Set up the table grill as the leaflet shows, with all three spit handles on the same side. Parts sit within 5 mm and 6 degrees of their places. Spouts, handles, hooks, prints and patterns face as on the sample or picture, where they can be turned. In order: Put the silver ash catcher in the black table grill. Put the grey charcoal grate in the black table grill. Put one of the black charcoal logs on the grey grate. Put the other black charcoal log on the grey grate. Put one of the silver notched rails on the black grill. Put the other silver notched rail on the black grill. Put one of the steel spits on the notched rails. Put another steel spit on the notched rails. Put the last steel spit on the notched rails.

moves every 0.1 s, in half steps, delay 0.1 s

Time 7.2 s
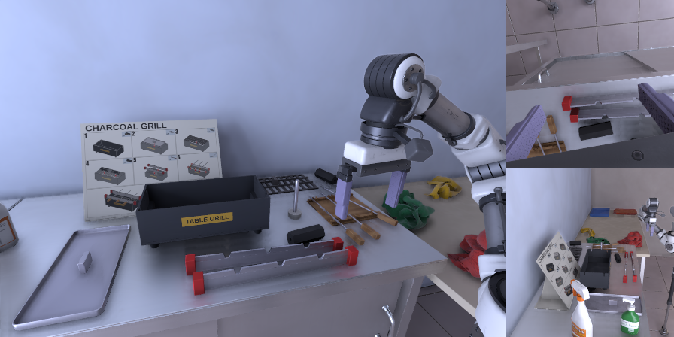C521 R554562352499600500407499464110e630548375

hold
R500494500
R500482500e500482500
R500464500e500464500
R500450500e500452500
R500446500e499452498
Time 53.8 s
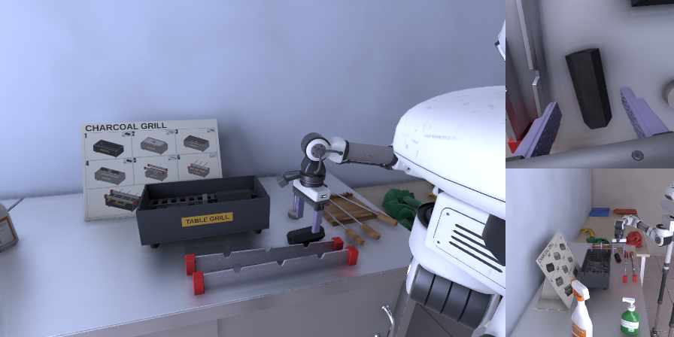C521 R541606408499600500461500592071e631561400

R500542503502502499500
R500548500
R500538500
R500528500
R500522500
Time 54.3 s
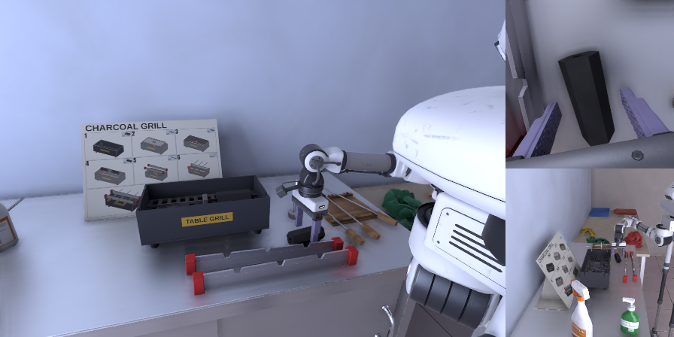C521 R540615409500600500462500593071e631564401

R500512500
hold
hold
R500500500500500500460
R500500500500500500460
R500500500500500500460
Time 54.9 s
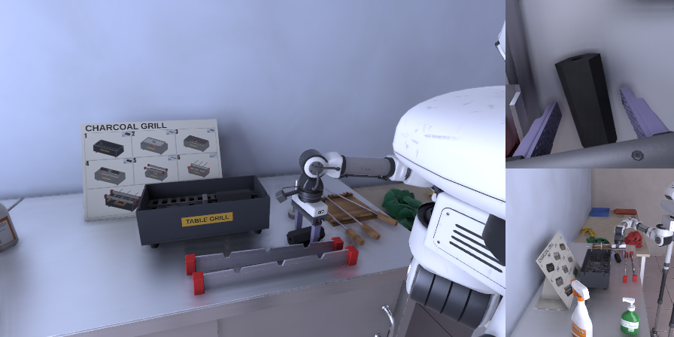C521 R541618408500600500462499593071e631566401

hold
R500500500500500500460
R500500500500500500460
R500500500500500500490
R500500500500500500490
R500500500500500500490
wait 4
R500478500
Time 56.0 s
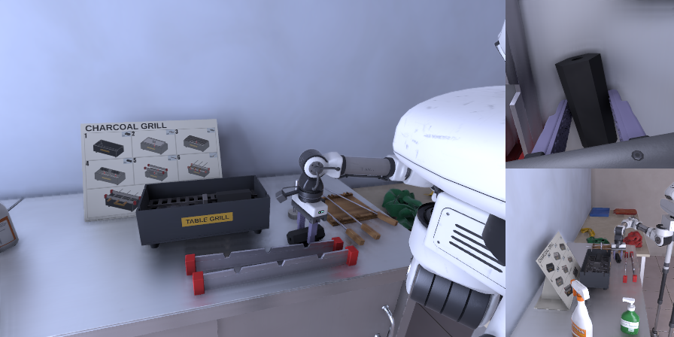C521 R541618408500600500462499593044e631566401

R498454501
R496424501
R488406501
R477396502500502500500
R464398505
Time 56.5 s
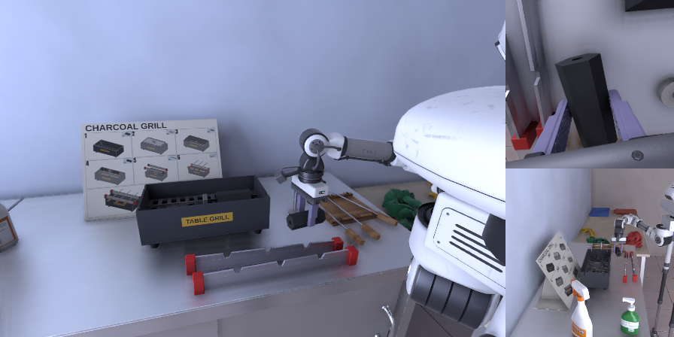C521 R539601409499600500462499593044e629558400

R446406508500502500500
R431418511500504500500
R414436512
R401456511500504503500
R392476513500504503500
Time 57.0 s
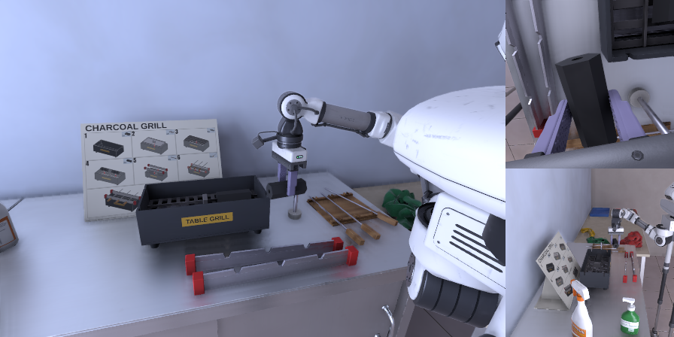C521 R521579411499600500465500594044e612544404

R391490514501506502500
R389500515501506502500
R389504515501504502500
R389504515500504500500
R388504513502506499500
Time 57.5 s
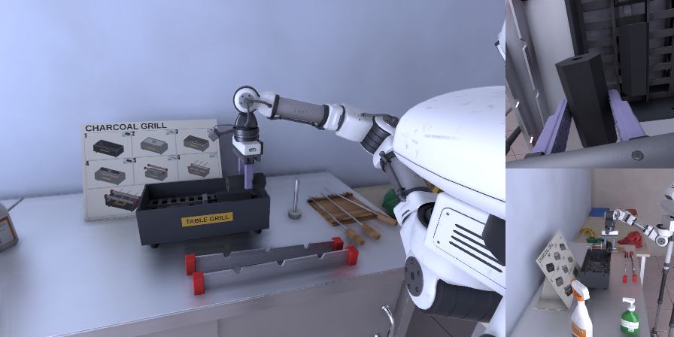C521 R492577414498600499469500595044e584540409

R388506513503506500500
R389506515501504502500
R389506515501504502500
R389508515500506500500
R392510515502506499500
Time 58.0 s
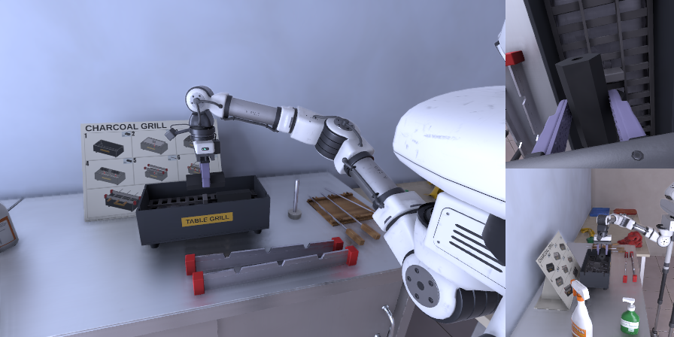C521 R463578417499600499473500596044e554542405

R399514515502504499500
R421518511
R446518508503502500500
R475512506
R492506503
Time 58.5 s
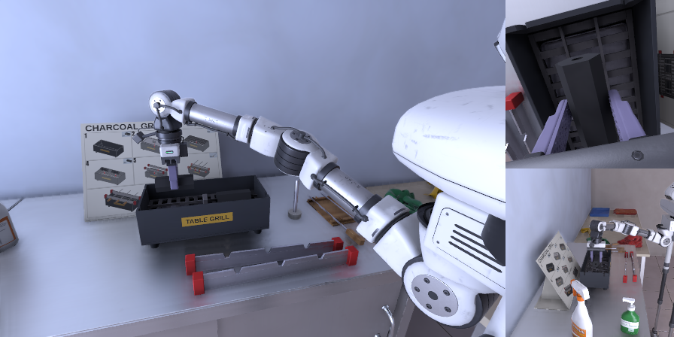C521 R442581420499600500477500597044e526547393

hold
hold
R500516500
R498534501
R498550501
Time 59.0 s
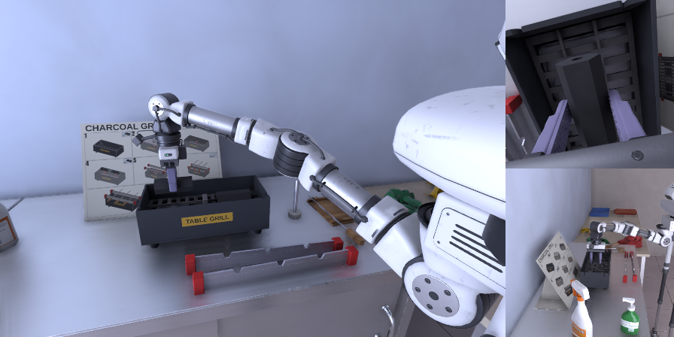C521 R442584420499600500476500597044e526548393

R500556500
R502550499
R500538500498500501500
R500528500
R500522500
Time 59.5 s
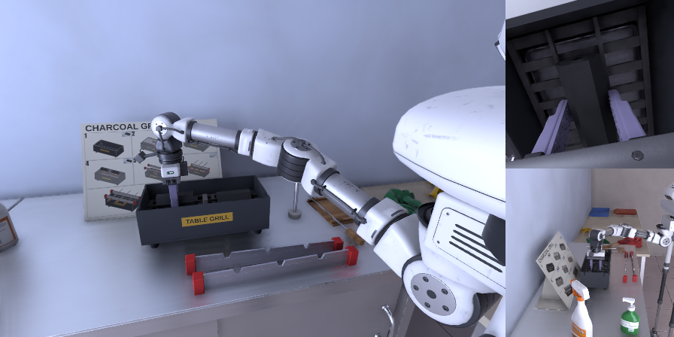C521 R442596420499600499477500597044e528553397

R500512500
hold
hold
R500502500500500500514
hold
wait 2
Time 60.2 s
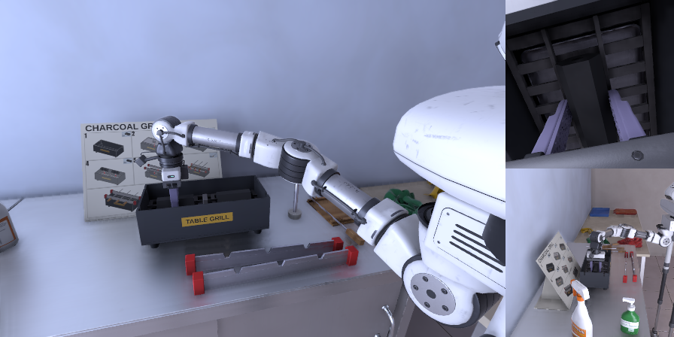C521 R442598420499600500477500597044e529555398

hold
hold
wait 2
R500480500
R500456500
R500434497
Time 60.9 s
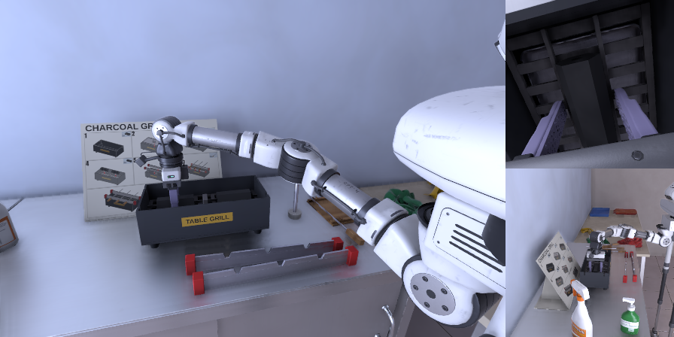C521 R442597420499600499477500597058e529554398

R506426495
R528434484
R552450469500500500488
R573470458
R586486448
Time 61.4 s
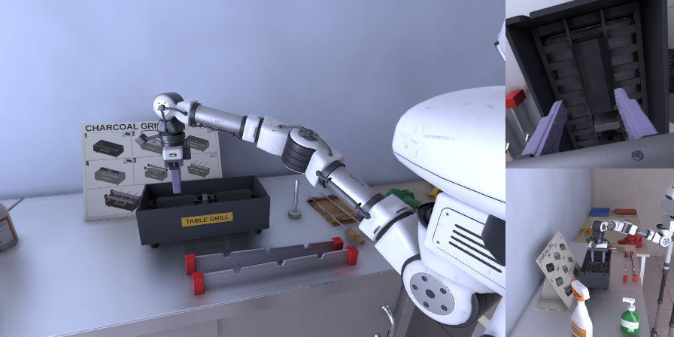C521 R447581417499600500476500597058e534546398

R593496444
R594502442
R592506442
R592510442
R592512442e583508518
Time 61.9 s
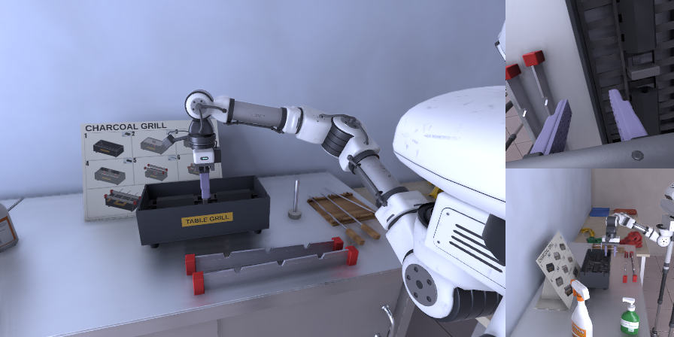C521 R471579402499600500476499597046e560540406

R592512442e575524521
R593512444e574522515
R591512445
R590518443
R588528444
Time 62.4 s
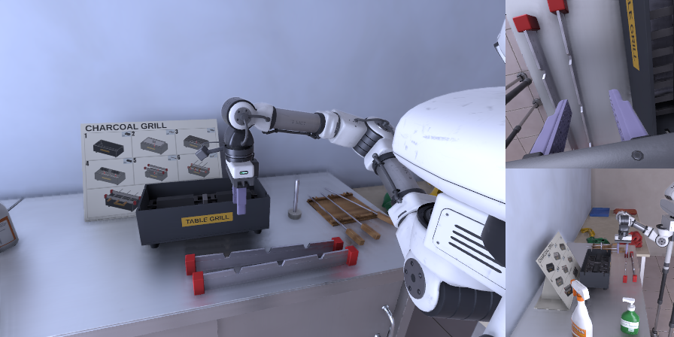C521 R494582388499600500476500597046e581543410

R583542448
R576556451
R561570462
R544576472500498500500
R524568485
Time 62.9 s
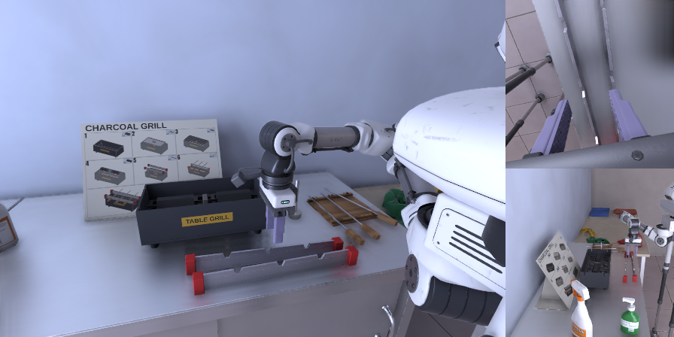C521 R514595375499600500477500597046e598547410

R510552493
R503528498
hold
hold
hold
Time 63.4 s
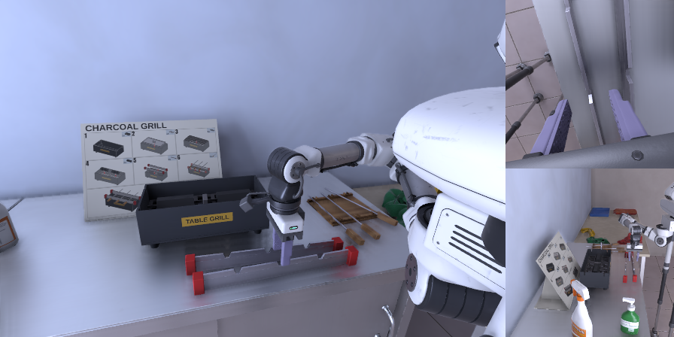C521 R518606373499600500476500597046e601552411

hold
hold
R498500501
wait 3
R502520499
R502538499
R502542499499500498500
R500534500
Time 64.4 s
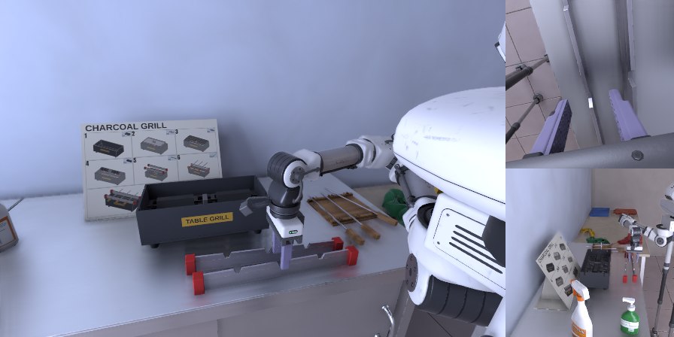C521 R518610373499600500476500597046e600553411

R500526500
R500520500
R499512498
hold
R500500500
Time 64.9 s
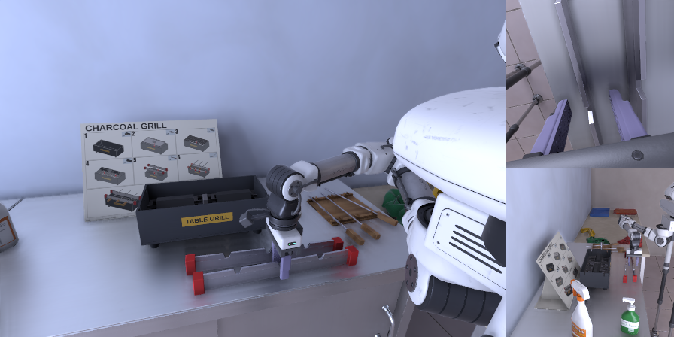C521 R518616373500600500476500597046e600556412

R500498500500500500460
R500500500500500500460
R500500500500500500460
hold
R500500500498500501466
R500500500
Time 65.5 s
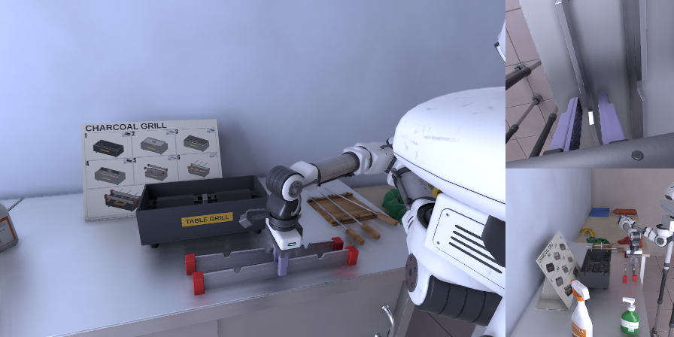C521 R518616373500600500476500597013e600556412

hold
hold
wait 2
R500480500
R500456500500500500500
R498426501
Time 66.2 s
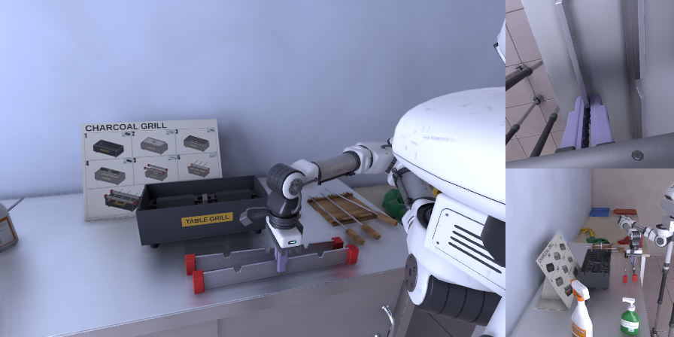C521 R518614373500600499476501597005e600556412

R494406505
R478402517
R460410530e468470497
R441426544
R429440552
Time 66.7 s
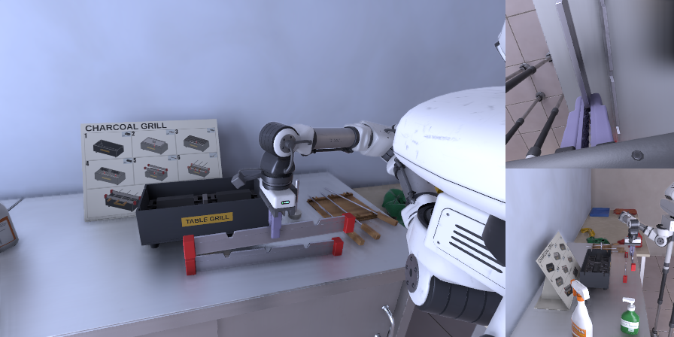C521 R512591377500600499476501597005e597547410

R424454559501502502500
R421462561
R416470562
R415474563
R415476563
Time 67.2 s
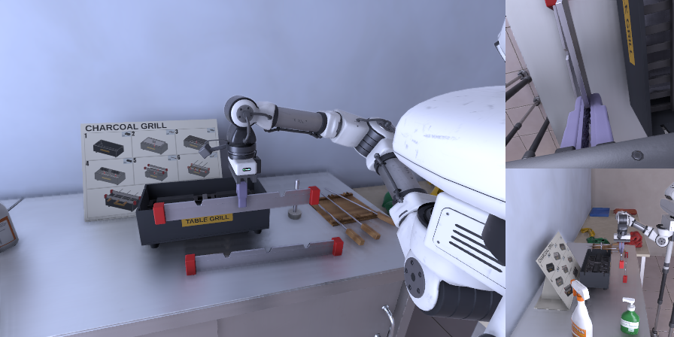C521 R491581393500600499476501597005e580543410

R415478563
R416486562
R424494559
R443506545
R463514527
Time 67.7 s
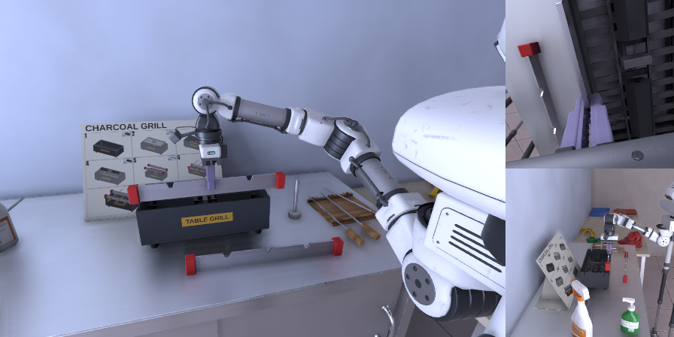C521 R470577409499600499476501597005e560543408

R482512513
hold
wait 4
R502498499
hold
hold
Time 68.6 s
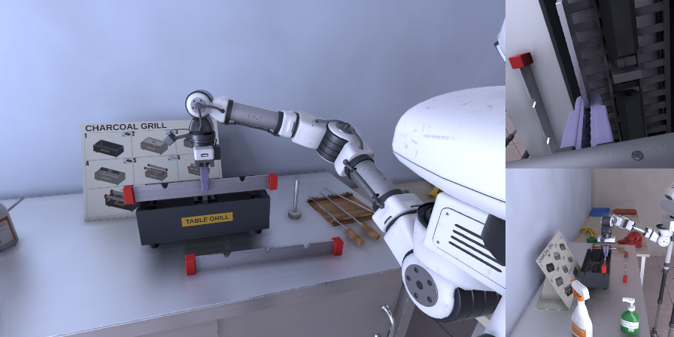C521 R467580411499600499476500597005e555544407

hold
R500508497
R500518497
R500522500
R500520500
R500518500
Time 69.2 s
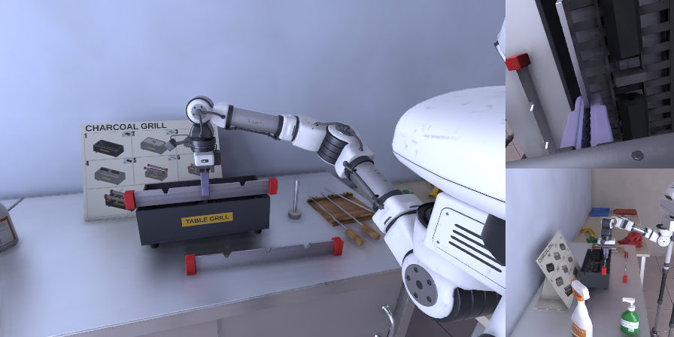C521 R467584411499600499477500597005e556546408

R502516499
R500514500
R500512500
hold
R502500499
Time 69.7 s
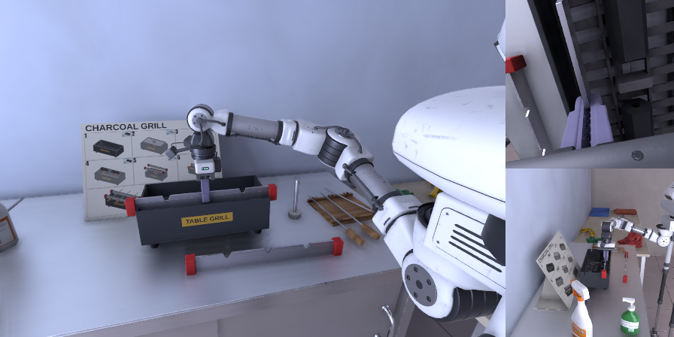C521 R467589411499600500476500597005e557548409

hold
hold
R500502500500500500510
hold
hold
hold
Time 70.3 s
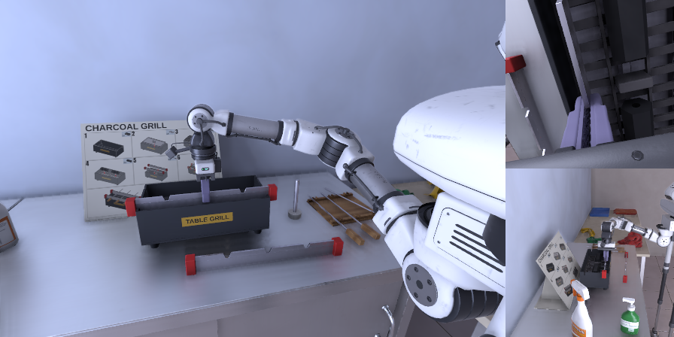C521 R467589411499600500476500597012e557548409

hold
hold
R502474499500500500531
R503448498
R516430488500502503500
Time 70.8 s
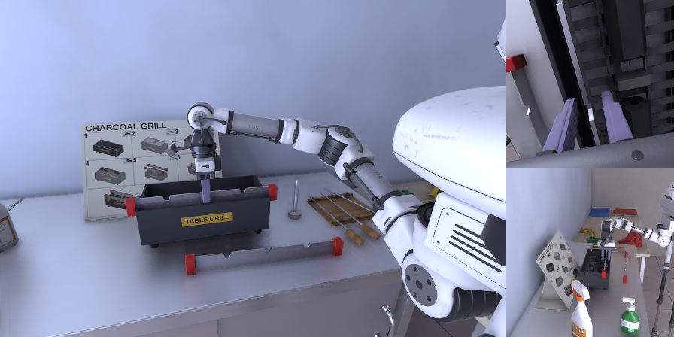C521 R467586411499600500477500597036e557548409

R535432479
R558458467500502503500
R577488456
R586516451500502497500
R588532447499504496500
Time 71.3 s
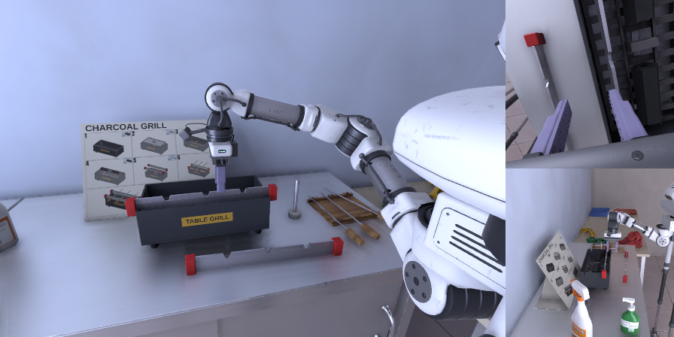C521 R481575403497600500478499598046e568541409

R586546448499504496500
R583552451
R577560453499502498500
R572568456
R560576463497502500500
